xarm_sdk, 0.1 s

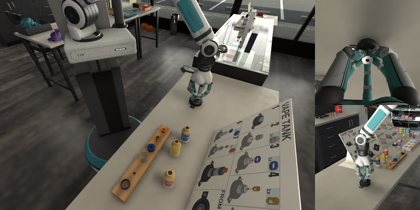R 421 457 936, 1 0 -100, 24 97 0, 19, tips 0 -18 146, 17 -5 146, 11 14 146, -10 14 146, -17 -6 146. Camera 904 21 1434, -67 29 -69, 38 92 1
arm.set_servo_cartesian([421.5, 456.7, 936.4, -180.0, 0.3, 166.1])
arm.set_gripper_position(102)
arm.move_thumb(0.0, -17.5, 145.9)
arm.move_index(16.7, -5.1, 145.6)
arm.move_middle(11.0, 13.9, 146.0)
arm.move_ring(-10.2, 13.8, 145.9)
arm.move_little(-17.2, -5.9, 145.7)

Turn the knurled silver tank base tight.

arm.set_servo_cartesian([421.0, 457.4, 937.2, -179.9, 0.0, 140.1])
arm.set_gripper_position(21)
arm.move_thumb(0.0, -4.9, 139.0)
arm.move_index(0.0, -0.3, 135.7)
arm.move_middle(-0.9, -0.9, 135.1)
arm.move_ring(0.9, -1.1, 135.7)
arm.move_little(0.6, 0.0, 135.3)
